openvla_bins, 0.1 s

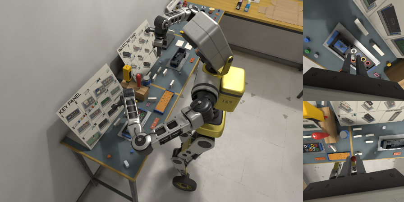R 48 -296 1291, -2 62 79, 30 -75 59, 15. L -122 97 1232, -2 62 78, -7 -78 62, 15. Base. Camera 1960, 2 -62 -78

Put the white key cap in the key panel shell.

128 128 128 128 128 128 22 128 129 130 128 128 128 22 128 128 128
